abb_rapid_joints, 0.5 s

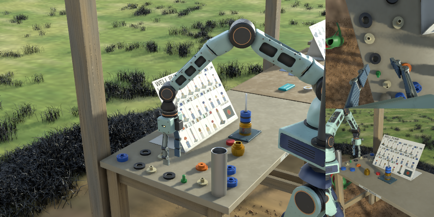R joints -49 53 -1 82 1 46 22, 414 432 887, 0 -1 -100, 44 -90 0, 74. Torso joints 423. Base. Camera -872 1195 1656, 81 -46 -35, -51 -86 -4
MoveAbsJ [-49.3,52.7,-1.5,81.9,1.5,45.9,21.5], vmax, fine, tool0;
g_MoveTo 73.9;
Set_torso [422.8];
Set_base [0.0,0.0,0.0];

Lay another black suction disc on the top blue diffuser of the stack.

MoveAbsJ [-50.3,56.0,-1.0,79.1,1.4,44.4,21.8], vmax, fine, tool0;
Set_base [0.0,-0.2,0.0];
